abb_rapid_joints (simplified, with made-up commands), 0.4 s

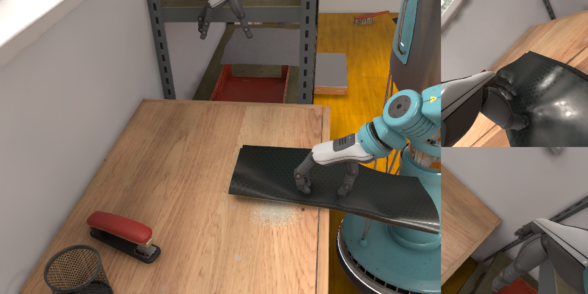R joints 87 5 -80 83 42 -88 75, 566 41 962, 0 0 -100, 100 0 0, 96, tips 15 -12 123, 21 106 124, 4 106 125. L joints 93 112 -133 131 1 -25 75, 309 425 814, 12 0 -99, -99 0 -12, 51, tips 15 -13 124, 22 -79 125, 4 -80 125. Torso joints 281. Camera 333 1090 1411, 20 -78 -60, -98 -20 -8
T_ROB_R: MoveAbsJ [87.3,4.6,-79.9,83.3,41.9,-88.3,74.9], v10, fine, tool0;
T_ROB_R: g_MoveTo 96.0;
T_ROB_R: Set_thumb [15.0,-12.0,123.1];
T_ROB_R: Set_index [21.2,105.6,124.3];
T_ROB_R: Set_middle [4.0,106.3,125.3];
T_ROB_L: MoveAbsJ [93.3,111.6,-132.5,131.0,0.9,-24.7,74.8], v10, fine, tool0;
T_ROB_L: g_MoveTo 51.0;
T_ROB_L: Set_thumb [15.0,-13.4,124.4];
T_ROB_L: Set_index [21.6,-79.3,124.7];
T_ROB_L: Set_middle [4.1,-79.6,124.9];
Set_torso [280.8];

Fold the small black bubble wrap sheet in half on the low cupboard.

T_ROB_R: MoveAbsJ [87.4,4.4,-79.9,83.0,41.9,-88.3,74.8], v10, fine, tool0;
T_ROB_L: MoveAbsJ [100.9,115.2,-147.1,127.8,-40.7,-23.7,106.6], v150, fine, tool0;
T_ROB_L: g_MoveTo 51.3;
T_ROB_L: Set_thumb [15.1,-13.2,124.4];
T_ROB_L: Set_index [21.6,-80.0,125.7];
T_ROB_L: Set_middle [4.1,-79.0,125.6];
Set_torso [279.7];
